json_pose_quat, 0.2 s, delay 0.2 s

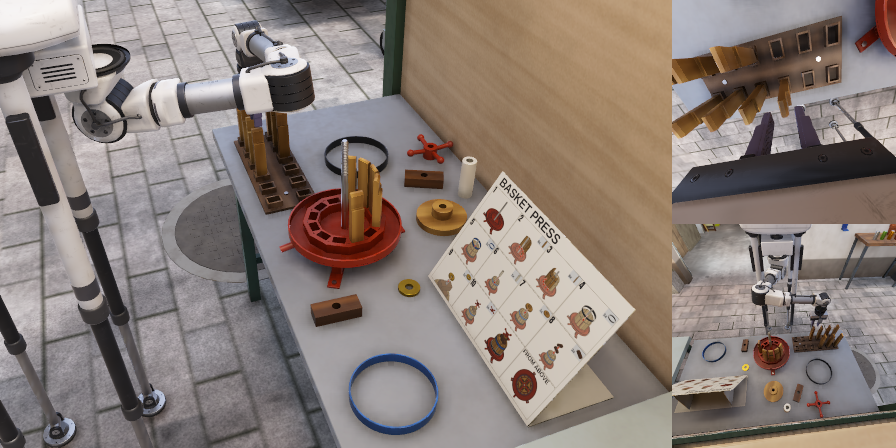R 582 243 937, -1 0 -100, 1 -100 0, 30. Base. Camera 292 -1204 1798, 25 72 -64, 94 -34 -1
{"arm": {"position": [0.582, 0.243, 0.937], "rotation": [0.001, -1.000, -0.003, 0.003], "gripper": 0.030}, "base": [0.000, 0.000, 0.000]}

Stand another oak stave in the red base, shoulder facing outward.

{"arm": {"position": [0.582, 0.244, 0.928]}}
